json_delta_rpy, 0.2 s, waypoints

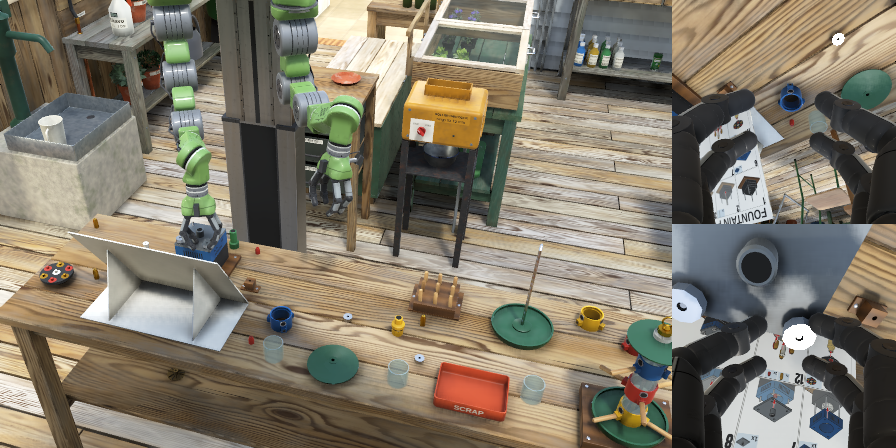R 530 64 140, 18 7 -98, -35 94 0, 30, tips 19 -19 145, 18 26 147, -18 22 146, -18 -23 147. L 486 422 311, 17 -12 -98, 58 81 0, 44, tips 18 30 146, 18 -30 147, -18 -29 146, -18 30 147. Base. Camera 1855 828 1270, -78 -22 -58, -28 96 1

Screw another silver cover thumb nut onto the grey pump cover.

{"right": {"position": {"x": 23.5, "y": 4.2, "z": 0.2}, "rotation": {"roll": -0.2, "pitch": -0.2, "yaw": -0.2}, "grip": 0.23, "thumb": {"thumb_x": 0.0, "thumb_y": -3.0, "thumb_z": 1.0}, "index": {"index_x": 0.0, "index_y": -3.5, "index_z": -0.6}, "ring": {"ring_x": 0.0, "ring_y": 0.9, "ring_z": 0.0}}, "left": {"position": {"x": 2.0, "y": 0.1, "z": -0.8}, "rotation": {"roll": 0.0, "pitch": 0.1, "yaw": 0.0}, "thumb": {"thumb_x": 0.0, "thumb_y": 0.4, "thumb_z": 0.0}, "index": {"index_x": 0.0, "index_y": -0.3, "index_z": -0.5}, "middle": {"middle_x": 0.0, "middle_y": 0.1, "middle_z": 0.1}, "ring": {"ring_x": 0.0, "ring_y": -0.1, "ring_z": -0.2}}}
